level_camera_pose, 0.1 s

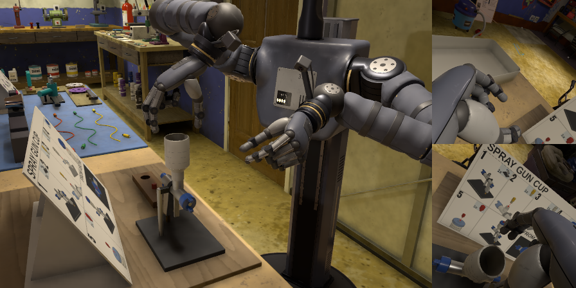R -78 238 754, 0 100 0, -96 0 -27, 73, tips 14 2 124, 24 91 126, 6 91 126, -10 40 65, -22 39 58. L 65 268 672, -90 43 -10, -11 0 99, 23, tips 16 -20 125, 15 -74 126, 6 -43 74, -10 -40 66, -22 -39 59. Base. Camera 1311, 0 35 94, 100 -1 0
R480560438500600500404500473073t500500500i500500500m500500500r500500500l500500500 L516567418410543490489500599023t500500500i500500500m500500500r500500500l500500500 B500500500

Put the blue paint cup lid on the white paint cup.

R479561441500600500404500472083t501495500i500505500m500506500l500500501 Lm500500499r500500499
